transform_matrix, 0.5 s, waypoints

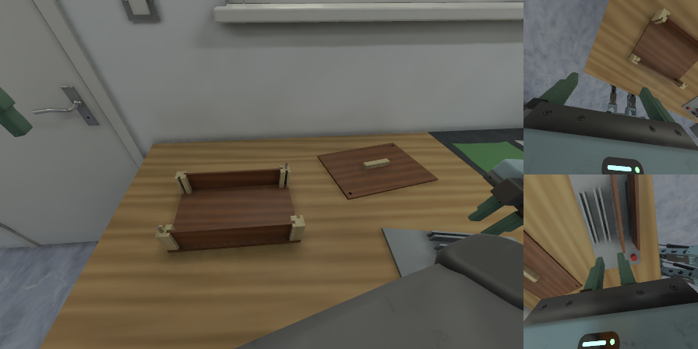R 236 -504 151, 0 1 -100, -93 36 1, 24. L 454 240 374, 0 0 -100, 0 -100 0, 110. Base. Head -18 45. Camera 186 -25 485, 67 -22 -71, -31 -95 0
right matrix: -0.359 -0.933 -0.002 0.236 -0.933 0.359 0.013 -0.504 -0.011 0.006 -1.000 0.151; gripper: 0.024
left matrix: 1.000 0.001 0.001 0.454 0.001 -1.000 -0.001 0.240 0.001 0.001 -1.000 0.374; gripper: 0.110
base: 0.000 0.000 0.000
head: -0.315 0.788

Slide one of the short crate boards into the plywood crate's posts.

right matrix: -0.381 -0.925 -0.005 0.187 -0.925 0.381 0.004 -0.545 -0.002 0.006 -1.000 0.111
left matrix: 1.000 0.001 0.001 0.454 0.001 -1.000 0.000 0.239 0.001 0.000 -1.000 0.375
base: -0.001 0.000 0.000
head: -0.322 0.784
